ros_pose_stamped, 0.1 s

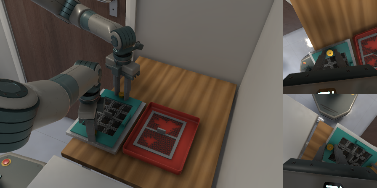R 476 135 795, 1 0 -100, -26 97 0, 37. L 505 359 796, 0 0 -100, 94 -34 0, 37. Base. Camera 761 -406 1515, -17 73 -66, 96 27 6
right_pose: {position: {x: 0.4762, y: 0.1354, z: 0.7948}, orientation: {x: -0.129, y: 0.992, z: 0.001, w: 0.003}}
right_gripper: {position: 0.0372}
left_pose: {position: {x: 0.5053, y: 0.3585, z: 0.7961}, orientation: {x: -0.818, y: -0.575, z: 0.002, w: 0.000}}
left_gripper: {position: 0.0372}
base: {forward: 0.0000, left: 0.0000, turn_left: 0.000}

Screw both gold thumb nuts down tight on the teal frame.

right_pose: {position: {x: 0.4762, y: 0.1352, z: 0.7958}, orientation: {x: -0.386, y: 0.923, z: 0.001, w: 0.002}}
left_pose: {position: {x: 0.5053, y: 0.3582, z: 0.7959}, orientation: {x: -0.638, y: -0.770, z: 0.000, w: 0.003}}
base: {forward: 0.0000, left: -0.0001, turn_left: 0.000}
